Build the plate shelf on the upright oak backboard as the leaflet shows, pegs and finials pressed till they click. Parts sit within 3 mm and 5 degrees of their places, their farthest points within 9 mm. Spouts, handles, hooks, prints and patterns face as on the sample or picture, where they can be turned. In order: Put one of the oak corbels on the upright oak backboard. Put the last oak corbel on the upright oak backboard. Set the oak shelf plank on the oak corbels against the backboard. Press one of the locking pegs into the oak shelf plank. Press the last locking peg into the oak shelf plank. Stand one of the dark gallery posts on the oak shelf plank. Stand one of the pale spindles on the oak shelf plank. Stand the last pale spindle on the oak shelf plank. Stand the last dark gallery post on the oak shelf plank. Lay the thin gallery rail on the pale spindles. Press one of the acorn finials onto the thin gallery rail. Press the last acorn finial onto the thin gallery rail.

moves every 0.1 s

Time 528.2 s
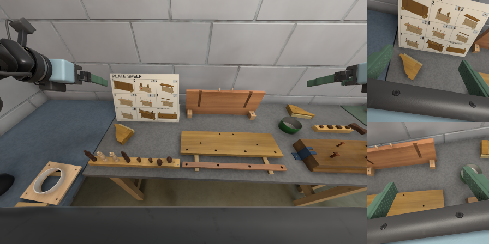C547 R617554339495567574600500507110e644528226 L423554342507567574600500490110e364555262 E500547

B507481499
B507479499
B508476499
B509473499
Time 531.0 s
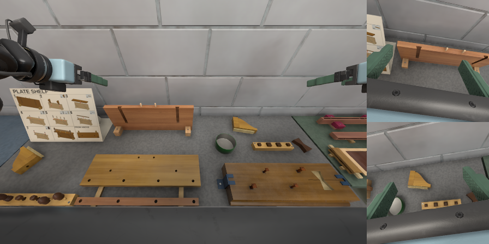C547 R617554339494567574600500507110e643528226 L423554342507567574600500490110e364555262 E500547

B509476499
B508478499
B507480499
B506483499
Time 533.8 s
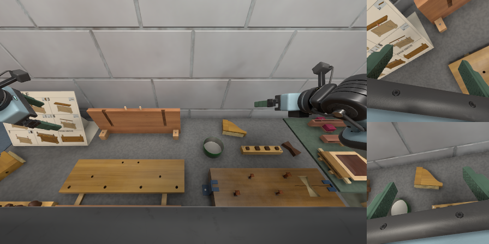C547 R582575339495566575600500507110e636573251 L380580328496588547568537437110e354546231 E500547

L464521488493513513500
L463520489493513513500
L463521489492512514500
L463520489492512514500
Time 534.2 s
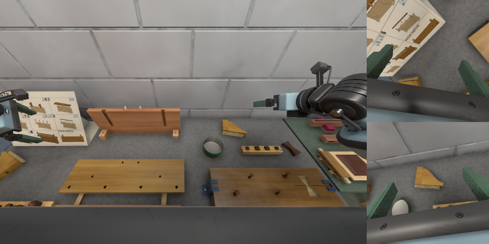C547 R581575339495566575600500507110e635573252 L362591323485591538544540420110e353544227 E500547

L463521489492513513500
L463520489493513513500
L464520489493512513500
L463519489492512513500
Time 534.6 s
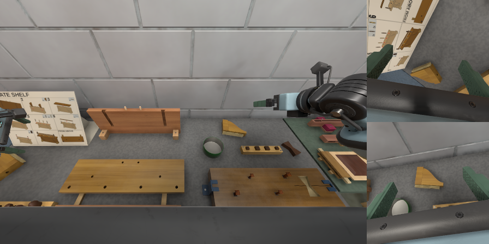C547 R581575339495566575600500507110e635573251 L348598319476591532523538410110e353542224 E500547

L463520490492512513500
L463520490492512514500
L463519490493512514500
L463519489493513513500
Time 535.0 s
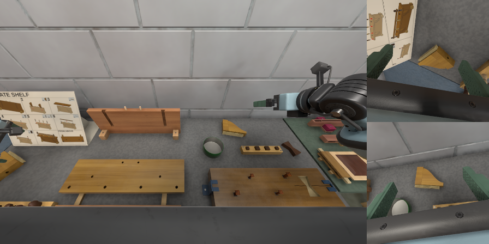C547 R581575339495566575600500507110e635573251 L330608314462588527496528404110e353542224 E500547

L463519489492513513500
L463519490492512513500
L463519491493512513500
L464520491493512513500
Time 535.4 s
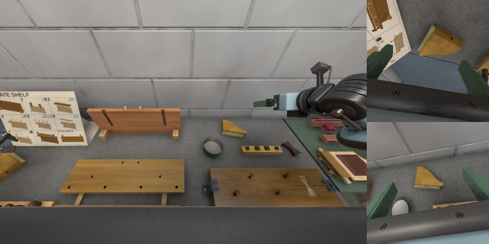C547 R581575339495566575600500507110e635573251 L314616310450583526474514405110e353543225 E500547

L466522491493511513500
L470525492494510511500
L480528495496507507500
L492532498498503503500
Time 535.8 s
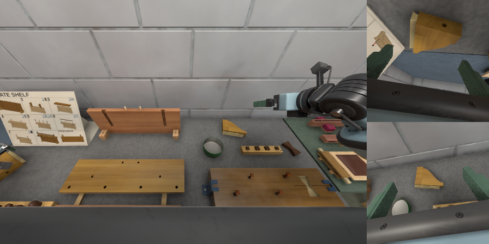C547 R581575339495566575600500507110e635573251 L302625307442577527460502409110e353547227 E500547

L498523500
hold
L500500500
hold
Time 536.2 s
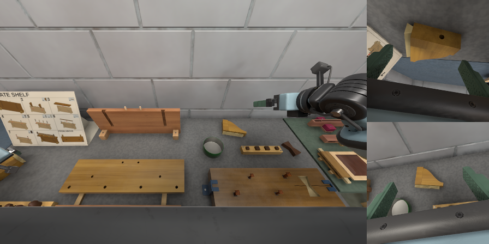C547 R581575339495566575600500507110e635573251 L301633307442577527458500409110e353551229 E500547

R500500500 L500501500
L498508500
L496518499499500501500
L494523499
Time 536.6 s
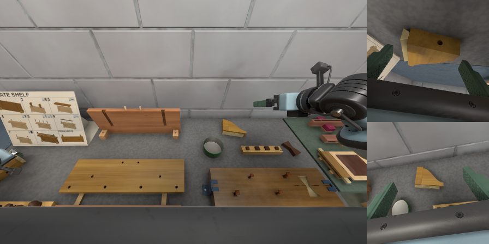C547 R581575339495566575600500507110e635573251 L300637307441576526458500409110e354553230 E500547

L494523501
L495517502
L498511502
L499505501
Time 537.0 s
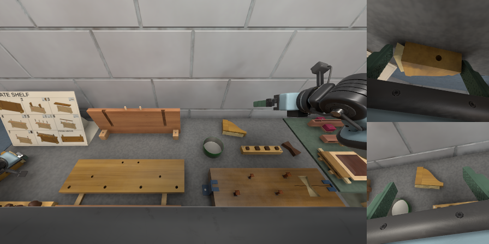C547 R581575339495566575600500507110e635573251 L298645307441576526458499409110e355559233 E500547

hold
hold
L500500500500500500473
hold
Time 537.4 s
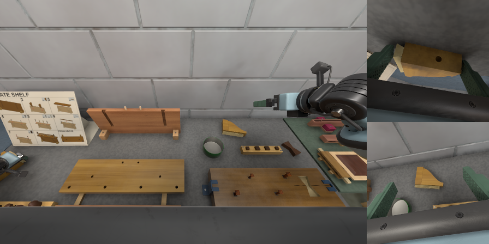C547 R581575339495566575600500507110e635573251 L298645307441576526458499409101e355559233 E500547

hold
hold
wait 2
R499506504498495499493 L500487500
R497513508496489497500 L501474500500500499500
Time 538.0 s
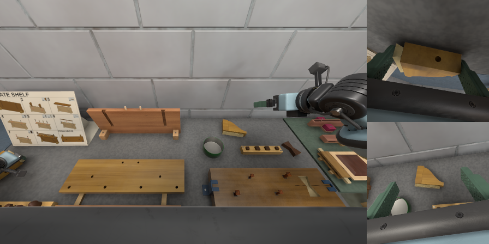C547 R581577340492568573599499512103e636573251 L298641307441577526458499409099e355558233 E500547

R495519511495485496500 L507464502499500497500
R494522513495483495500 L517465505498499493500
R494524514494482495500 L529469509498497488500
R494524514494482495500 L539474513497496484500
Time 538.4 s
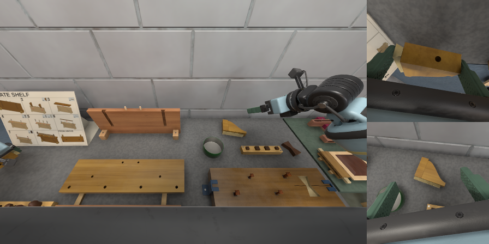C547 R579586346480575563593494537103e634575254 L307628310451585522461502408099e353550230 E500547

R494524513494482495500 L544476515497496482500
R495523513495481495500 L545477515497497481500
R495523513495481496500 L545476514496497481500
R494524512494482495500 L546476515496496481500
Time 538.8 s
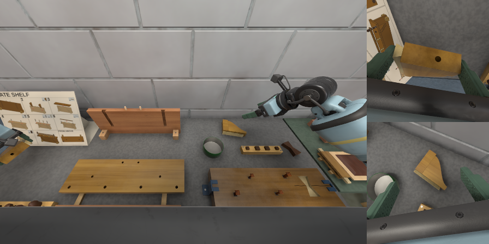C547 R576597352469581550579492561103e630577260 L326618315475596514468506406099e354550232 E500547

R495523512494482495500 L546476515496496481500e503507516
R495523513494481495500 L546476515496496481500e503504519
R495524513495481495500 L546475516496496481500e505507521
R495524512495482495500 L546476515496496481500e506509522
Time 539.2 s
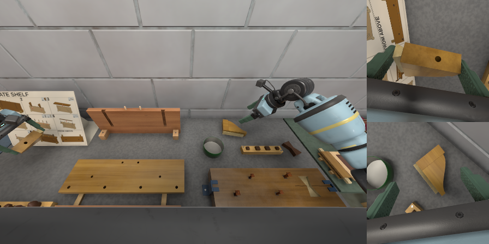C547 R574607357464587534558493581103e623579268 L345607322502600507476508403099e355553240 E500547

R496521512495482495500 L546474515496496481500e507507522
R495525511494482495500 L546475515496496481500e507505523
R496523512494482495500 L546474516496496481500
R496523512495482495500 L545473515496496481500
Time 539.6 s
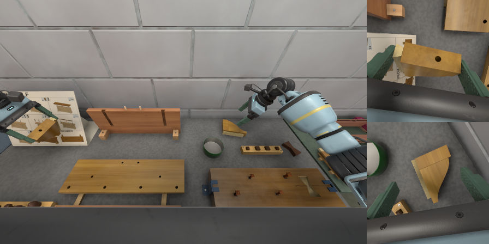C547 R573616362464592516534497594103e613578278 L365596328529596502484507402099e358556250 E500547

R497528510496484496500 L545473515497496481500
R497534508496488496500 L545473515497496481500
R499536504498494498500 L545472515496496481500
R500534502500498499500 L544472515496496481500
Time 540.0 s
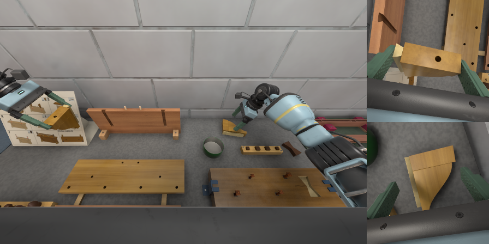C547 R572631365466594507520500598103e604579285 L385585334555584499492504400099e363557259 E500547

R501522500 L544472515496496481500
L543472515497496482500
R500500500 L537478518497497484500
L528486521497497488500
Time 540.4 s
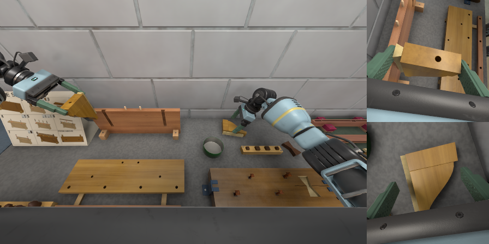C547 R572634365467594507520500598103e603581285 L402574341574568498498500400099e368559268 E500547

L516496522499498493500
L505503521
L500505512
L500501504500500500500
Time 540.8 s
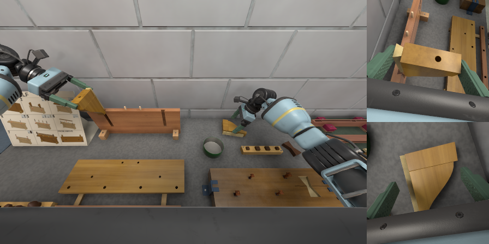C547 R572634365467594507520500598103e603581285 L404575348576565499499500400099e373559275 E500547

hold
hold
L499503503
L498506507499501501500
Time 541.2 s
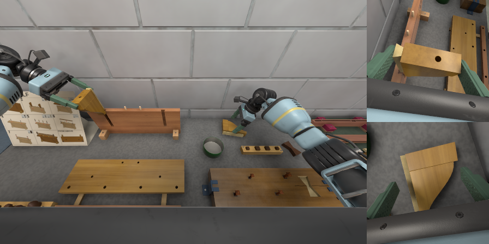C547 R572634365467594507520500598103e603581285 L404576349576565499499499400099e374559275 E500547

L498506508
L500504506500500500500
L500503503
hold
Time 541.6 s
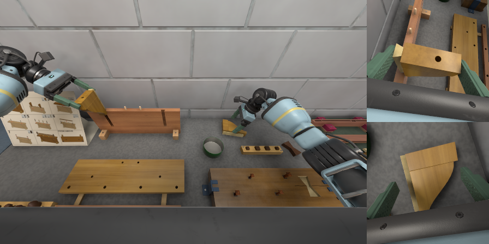C547 R572634365467594507520500598103e603581285 L404578351576565498498498400099e377559279 E500547

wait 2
L500501501
L500502502502500500500
L500504502
L500506502
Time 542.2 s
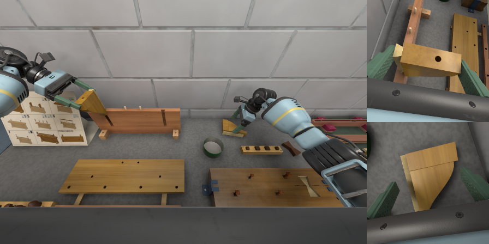C547 R572634365467594507520500598103e603581285 L404578351576565497498498400100e377559279 E500547

L500510502501500501500
L500514503500500502500
L499514503
hold
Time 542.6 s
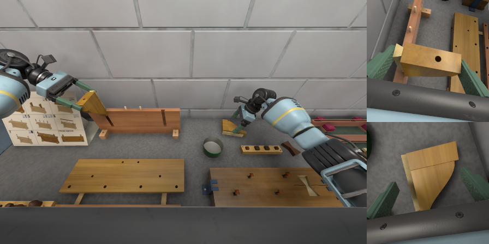C547 R572634365467594507520500598103e602581286 L403580352576565498498499400100e376560279 E500547

hold
hold
L500518504498499503500
L500526504498499504500
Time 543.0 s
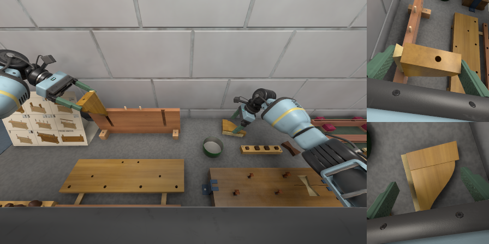C547 R572635365467594507520500598103e602581286 L403580352576565498498499400100e376560279 E500547

L500533504
L499542504497500504500
L499547505
L500547505
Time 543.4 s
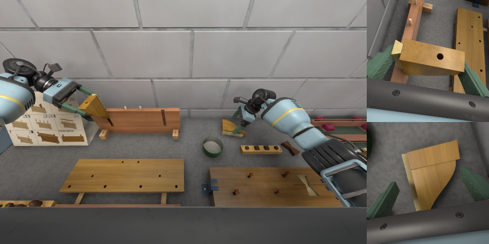C547 R571635365467594507520500598103e602581286 L403586352575566498498500400100e376563279 E500547

L500548504
R499502503 L499495504500500500500
hold
L499483503
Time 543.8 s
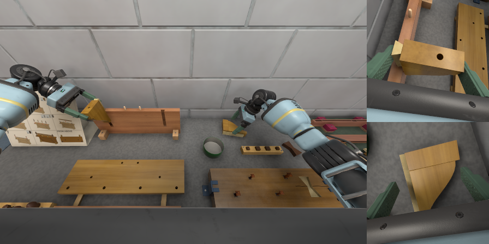C548 R572635364467594506520500598103e603581284 L404592349575567497498497400100e376564275 E500547

hold
hold
L499492503502500499500
L499499503501500500500
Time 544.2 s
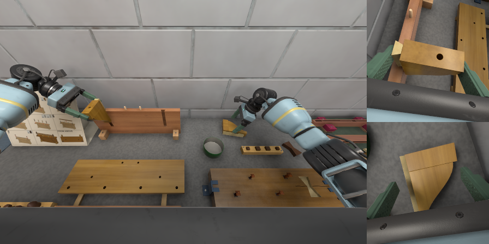C547 R572634365467594507520499598103e603580284 L404592350575567497498497400100e377564276 E500547

L499506503501500501500
L499514504501500502500
L499523504501500503500
L499531504
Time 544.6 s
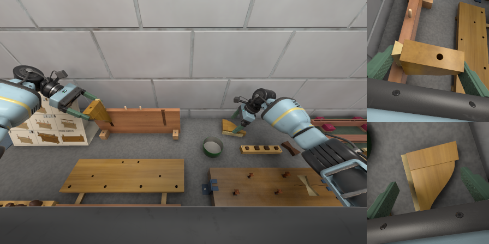C547 R572635366467594507520499598103e602581286 L403594352575567497497499400100e377565279 E500547

L500532505
hold
hold
R499502503 L498503504500500500500
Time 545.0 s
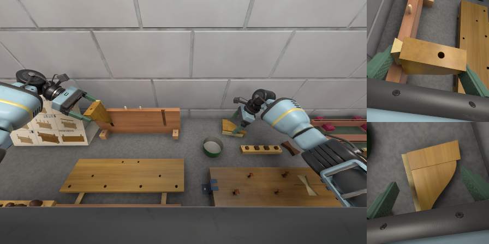C547 R571635365467594507520500598103e602581286 L403596352575566498498499400100e377566279 E500547

hold
hold
hold
L499503504
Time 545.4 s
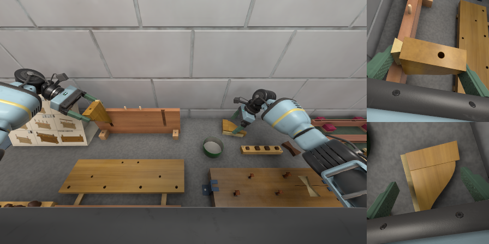C547 R572635365467594507520500598103e603581285 L403596351575566497497499400100e377566278 E500547

hold
L499508504500499501500
L499514505499498502500
L499520505
L499527505498498504500
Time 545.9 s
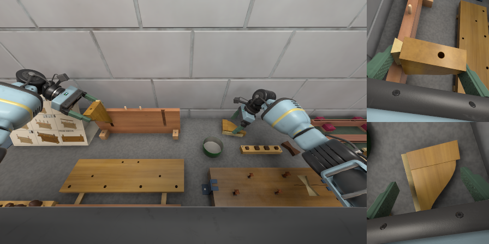C547 R572635365467594507520499598103e602581286 L403596352575566497498499400100e377566279 E500547

L499534506
R498502504 L499541506497499505500
L499536506
L499527506497499504500
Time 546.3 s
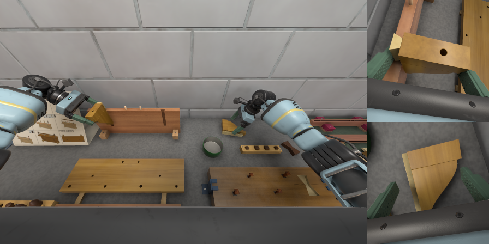C547 R571636365467594507520500598103e602582286 L403601352574567498498499400100e378568279 E500547

hold
hold
L500513505499499502500
L500506504500499500510
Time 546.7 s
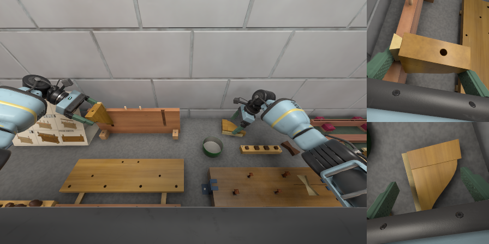C547 R571636365467594507520500598103e602582286 L403601352574567498498499400100e377568279 E500547

L501504504
L501503504500499500500
hold
L501502501
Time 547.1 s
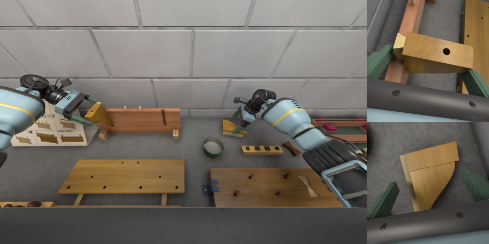C547 R572635365467594507520500598103e603581285 L403601351575566499499499400109e377568276 E500547

L501495500
L501487500
L500481499
L500481498
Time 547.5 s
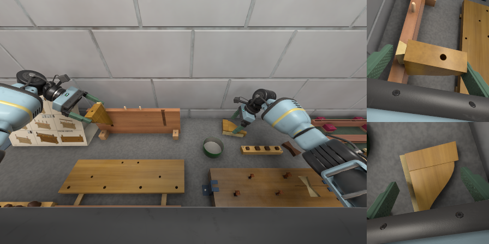C547 R572635365467594507520500598103e603581285 L403596351575567499499499400110e377566277 E500547

L501487492500500499500
L502492485500500498500
L503495481500500498500
L503495480
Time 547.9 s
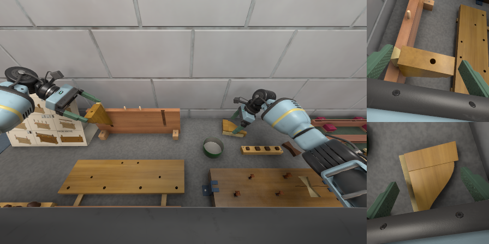C548 R572636364467594507520500598103e603581283 L404592347575566501501500400110e373566270 E500547

L503501479
L503508480
L502515480498503501500
L502522480
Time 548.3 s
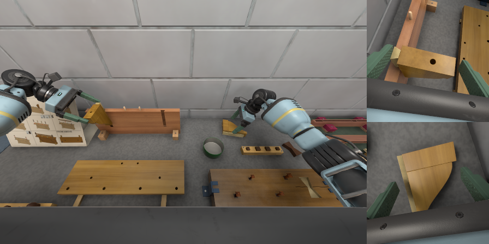C548 R572636364467594507520500598103e603581283 L404593347576565506503505400110e371567267 E500547

L502528480494504502500
L502534480491504503500
L501540479
L499498497500500500500
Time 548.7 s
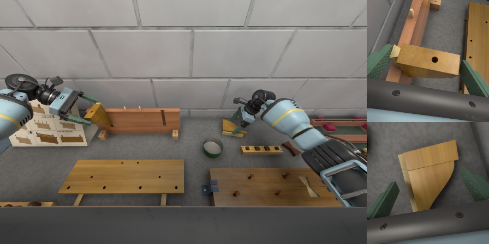C548 R571637364467594507520500598103e602581284 L404596349576565509503511401110e370569267 E500547

hold
hold
hold
L500500496
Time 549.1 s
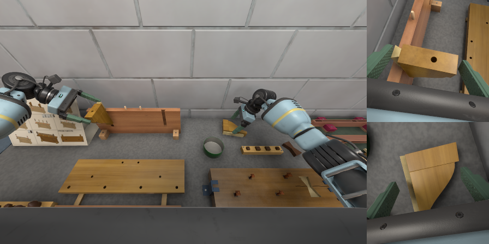C547 R572635364467594507520500598103e603581284 L404594349576564511504512401110e370568267 E500547

L500498497497501500500
L500492498494503499500
L500486500491504499500
L501483502491504499500
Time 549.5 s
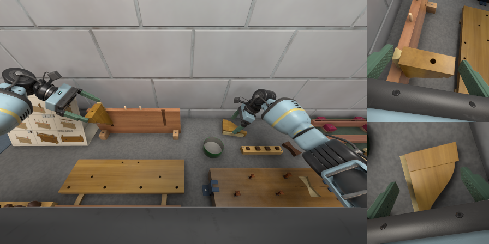C547 R572635365467594507520500598103e603581285 L404590349576564503501504400110e373566272 E500547

L502488499492504500500
L502495491
L501499484
L500501481
